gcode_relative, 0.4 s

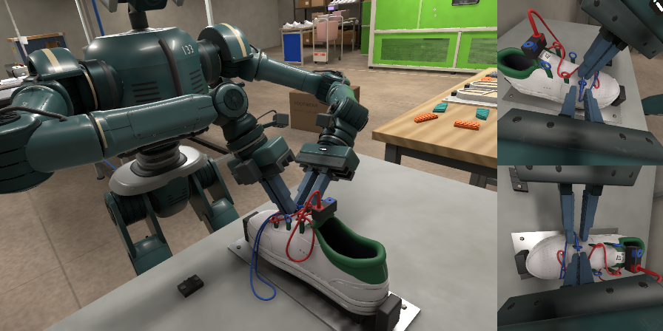R 479 -1 124, 42 19 -89, 88 16 45, 2. L 481 43 110, 12 -82 -56, -99 -5 -14, 15. Base. Camera 822 -339 447, -71 55 -44, 65 76 -11

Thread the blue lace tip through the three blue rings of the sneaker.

T1 G91 G1 X1.5 Y-21.6 Z16.6 A-3.4 B-0.6 C0.2 S0.3
T2 G91 G1 X0.9 Y2.1 Z27.4 A4.3 B0.2 C0.5 S15.2
